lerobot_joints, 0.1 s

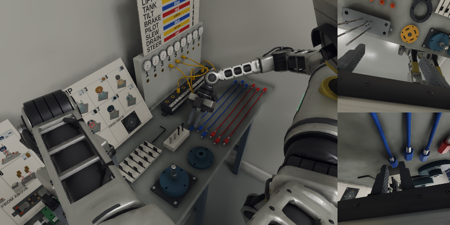R joints 52 47 -73 87 101 -54 -64, 459 -128 28, 3 64 -76, -100 4 0, 22. L joints -16 118 21 100 117 -89 19, 387 406 317, 0 0 -100, 0 -100 0, 110. Torso joints 435. Base. Camera 117 502 735, 45 -60 -67, -82 -57 -4
{"right_j1.pos": 52.2, "right_j2.pos": 46.6, "right_j3.pos": -73.2, "right_j4.pos": 87.1, "right_j5.pos": 101.5, "right_j6.pos": -54.0, "right_j7.pos": -63.7, "right_grip.pos": 20, "left_j1.pos": -16.0, "left_j2.pos": 118.0, "left_j3.pos": 21.4, "left_j4.pos": 100.0, "left_j5.pos": 117.0, "left_j6.pos": -88.6, "left_j7.pos": 18.8, "left_grip.pos": 100, "t1.pos": 434.8, "forward.pos": 0.0, "left.pos": 0.0, "turn_left.pos": 0.0}

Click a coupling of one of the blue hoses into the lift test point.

{"right_j1.pos": 51.2, "right_j2.pos": 45.9, "right_j3.pos": -73.2, "right_j4.pos": 85.8, "right_j5.pos": 101.3, "right_j6.pos": -53.4, "right_j7.pos": -64.8, "right_grip.pos": 20, "left_j1.pos": -16.0, "left_j2.pos": 118.0, "left_j3.pos": 21.4, "left_j4.pos": 100.0, "left_j5.pos": 117.0, "left_j6.pos": -88.6, "left_j7.pos": 18.8, "left_grip.pos": 100, "t1.pos": 434.9, "forward.pos": -0.1, "left.pos": 0.0, "turn_left.pos": 0.0}
